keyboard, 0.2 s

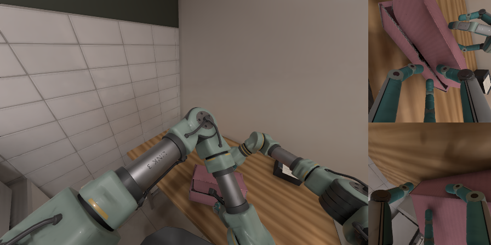R 182 538 436, -61 78 10, 20 28 -94, 75, tips 0 -46 147, 36 25 147, -42 21 147. L 169 531 253, 11 73 68, 25 -68 69, 31, tips 0 25 147, 20 -11 147, -20 -11 147. Base. Camera 1431, 0 52 85, 100 0 0

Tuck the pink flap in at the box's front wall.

R> f2 z2 index 2 -1 0 middle 1 1 0 L> a1 f8 s3 z3
